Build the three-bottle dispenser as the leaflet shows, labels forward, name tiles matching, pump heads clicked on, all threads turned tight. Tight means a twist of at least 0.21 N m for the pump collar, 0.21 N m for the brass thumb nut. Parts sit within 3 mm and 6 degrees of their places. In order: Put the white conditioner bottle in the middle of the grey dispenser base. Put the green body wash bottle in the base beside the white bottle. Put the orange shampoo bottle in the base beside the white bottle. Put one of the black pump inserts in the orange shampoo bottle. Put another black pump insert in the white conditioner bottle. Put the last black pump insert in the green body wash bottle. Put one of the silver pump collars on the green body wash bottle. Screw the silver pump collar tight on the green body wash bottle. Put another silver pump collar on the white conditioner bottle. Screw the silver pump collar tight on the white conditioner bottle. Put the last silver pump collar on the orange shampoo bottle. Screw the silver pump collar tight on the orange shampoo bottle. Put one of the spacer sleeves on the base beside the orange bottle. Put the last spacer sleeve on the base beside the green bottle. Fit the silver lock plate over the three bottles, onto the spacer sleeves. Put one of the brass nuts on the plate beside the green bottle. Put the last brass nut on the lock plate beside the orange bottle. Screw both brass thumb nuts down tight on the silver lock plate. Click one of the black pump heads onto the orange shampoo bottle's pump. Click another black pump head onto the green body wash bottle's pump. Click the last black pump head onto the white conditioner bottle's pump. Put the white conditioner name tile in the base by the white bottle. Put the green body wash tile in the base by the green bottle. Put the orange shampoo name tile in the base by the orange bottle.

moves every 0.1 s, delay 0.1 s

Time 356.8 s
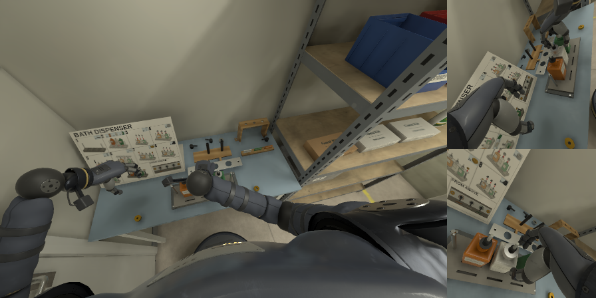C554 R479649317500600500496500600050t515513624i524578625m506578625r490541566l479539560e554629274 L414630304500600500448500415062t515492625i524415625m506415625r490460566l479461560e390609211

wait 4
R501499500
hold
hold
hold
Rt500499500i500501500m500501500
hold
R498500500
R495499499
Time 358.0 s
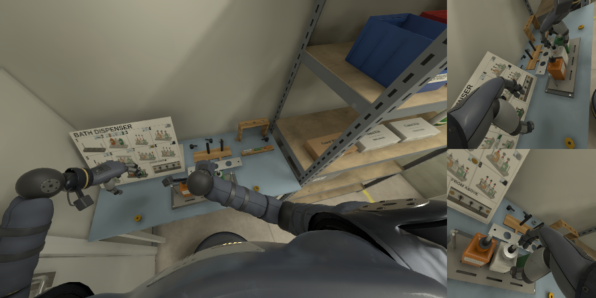C554 R479649317500600500496500600049t515515624i524579625m506579625r490541566l479539560e555629274 L414630304500600500448500415062t515492625i524415625m506415625r490460566l479461560e390609211

R492498499
R491498499
R491497498
R492497498
R494498499
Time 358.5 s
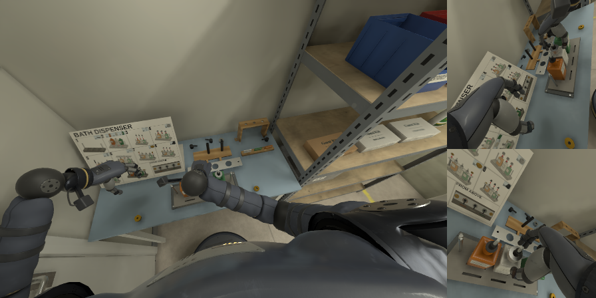C554 R475648317500600500496500600049t515515624i524579625m506579625r490541566l479539560e551628275 L414630304500600500448500415062t515492625i524415625m506415625r490460566l479461560e390609211

R497499499
hold
hold
Rt500508500i500492500m500492500
Rt500512500i500488500m500488500
Rt500512500i500488500m500488500
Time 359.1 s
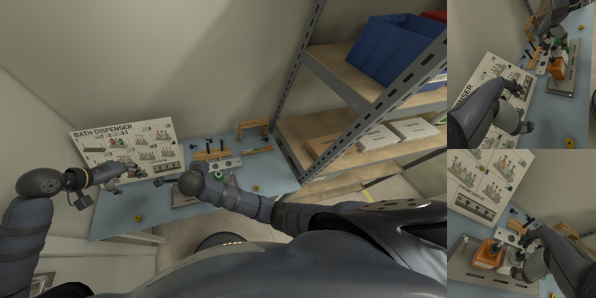C554 R474647316500600500496500600047t515516624i524578625m506578625r490541566l479539560e549628275 L414630304500600500448500415062t515492625i524415625m506415625r490460566l479461560e390609211

Rt500501500i500499500m500499500
Rt500504499i500498499m500498499l500501499
Rt501509498i499495499m500496499r500500497l500500498
Rt501515497i499492499m500492498l501500497
Rt501512497r500500497l501501497
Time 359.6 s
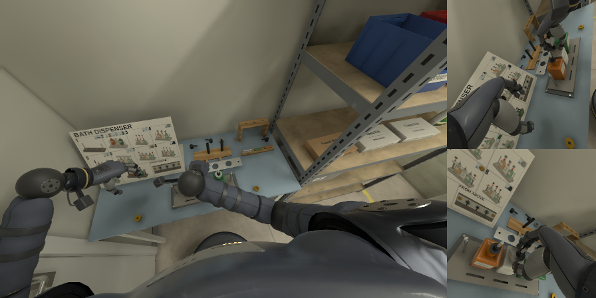C554 R474647316500600500496500600027t515526624i524568625m506567625r490541565l479539559e549628275 L414630304500600500448500415062t515492625i524415625m506415625r490460566l479461560e390609211

R501500500t501513497i499491498m500495498r500500497l501501497
R502501501t501508498i500493498m500497499r500500497
R504502501l500500498
R504502500r500500497l500500498
R504501500i499494499l500500498
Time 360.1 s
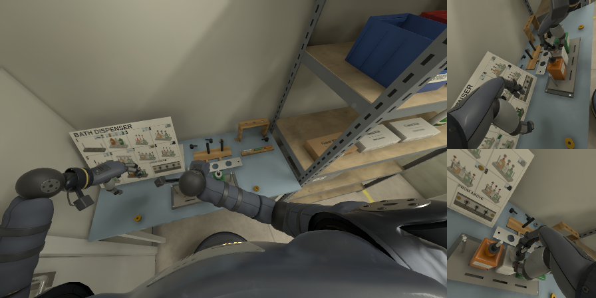C554 R475648317500600500496500600024t515527624i524567625m506565624r490541560l479540555e550628275 L414630304500600500448500415062t515492625i524415625m506415625r490460566l479461560e390609211

R504501501
R504501501t500509498r500501498l500501498
R503501501
R504501500
R504501500r499501499l500501499
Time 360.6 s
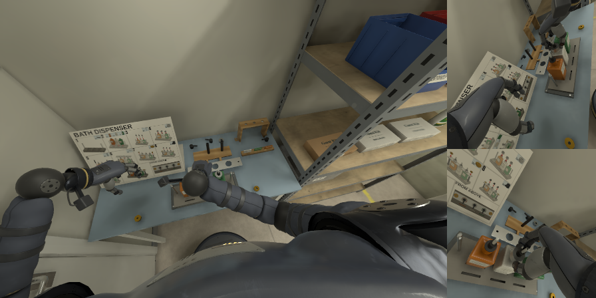C554 R477648317500600500496500600024t515527624i524568626m506565624r490541557l479541552e552629274 L414630304500600500448500415062t515492625i524415625m506415625r490460566l479461560e390609211

R504501501
R504501501
R503501500t500505499i499496499m500499500
Rt500501500i500499500m500499500r501500500
Rt500499500i500501500m500501500
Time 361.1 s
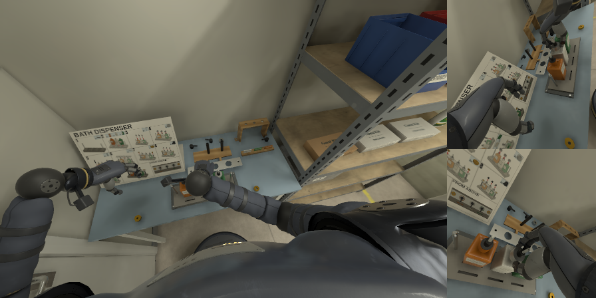C554 R479649317500600500496500600024t515527624i524568626m506565625r490542556l478542551e554629274 L414630304500600500448500415062t515492625i524415625m506415625r490460566l479461560e390609211

Rt500497500i500503500m500503500
Rt500496500i500504500m500505500
Rt500493500i500508500m500509500r499499502l500499501
Rt500494500i500506500r499499504l500500503
Rl500499503
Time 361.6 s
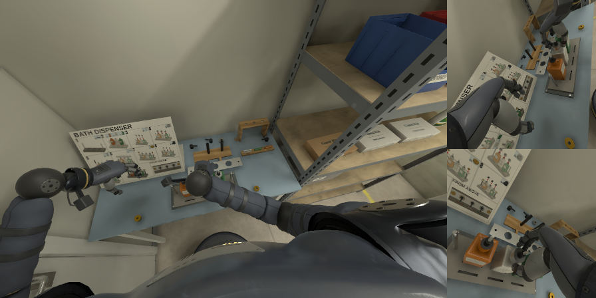C554 R479649317500600500496500600037t515521624i524574626m506572625r490541557l478541551e554629274 L414630304500600500448500415062t515492625i524415625m506415625r490460566l479461560e390609211

Rm500502500r500499507l501498506
Rm500501501r500499505l500499503
Rr500500504l500500503
Rr500500502l500500502
Rr500500502
hold
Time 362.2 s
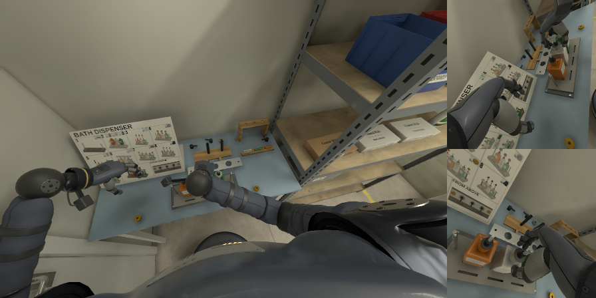C554 R479649317500600500496500600043t515518624i524576626m506576626r490540565l478540558e554629274 L414630304500600500448500415062t515492625i524415625m506415625r490460566l479461560e390609211

Rl501500501
Rt500502500i499498499m500498499
Rt501512498i499493499m500493498r500500498l501500500
Rt500503500i500498500m500498500r500500499l500500501
Rt501514497i499493499m500493498r500500498l500500499
R501500500500494500500t500496501i500501500m500502501r500500501l500500501
R502500501500482500500
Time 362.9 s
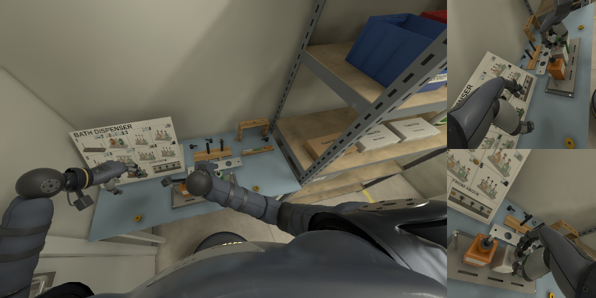C554 R479649317500600500496500600031t515525623i523572625m506571625r490540565l479539559e554629274 L414630304500600500448500415062t515492625i524415625m506415625r490460566l479461560e390609211

R502500501500472500500t499492502i501503501e530493518
R502500501500469500500t500497501
R501499501500475500500t500507500i500494500m500492500
R500499500500487501500t500514500i500487500m500488500
Ri500487500m500488500
